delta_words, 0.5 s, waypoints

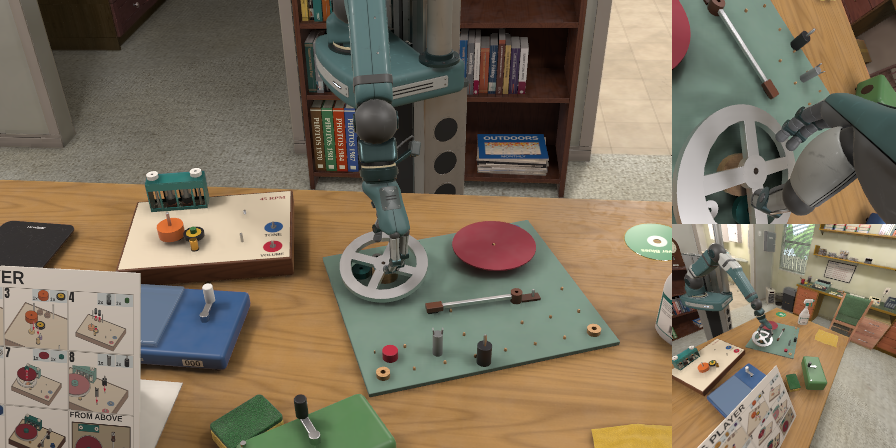R 34 841 1121, -20 96 18, 30 23 -93, 58, tips 15 10 124, 24 83 125, 6 83 125. Base. Camera 924, -4 57 82, 100 6 0

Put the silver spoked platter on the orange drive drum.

R down 37 away 7 tipnear 1 close 1t500500500i500500500 B500500500
